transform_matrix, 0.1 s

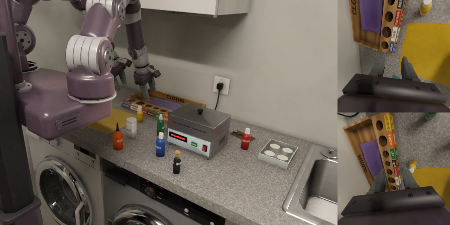R 529 -23 148, 38 0 -92, -92 -3 -38, 45. L 519 151 148, 38 1 -92, -92 -3 -38, 43. Base. Camera -429 -779 579, 76 51 -40, 57 -82 5
right matrix: 0.029 -0.923 0.383 0.529 -0.999 -0.033 -0.004 -0.023 0.016 -0.383 -0.924 0.148; gripper: 0.045
left matrix: 0.028 -0.923 0.385 0.519 -1.000 -0.027 0.008 0.151 0.003 -0.385 -0.923 0.148; gripper: 0.043
base: 0.000 0.000 0.000

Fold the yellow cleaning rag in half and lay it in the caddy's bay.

right matrix: 0.047 -0.947 0.316 0.505 -0.999 -0.051 -0.003 -0.005 0.019 -0.316 -0.949 0.143
left matrix: 0.045 -0.946 0.321 0.494 -0.999 -0.042 0.016 0.171 -0.001 -0.322 -0.947 0.144; gripper: 0.046
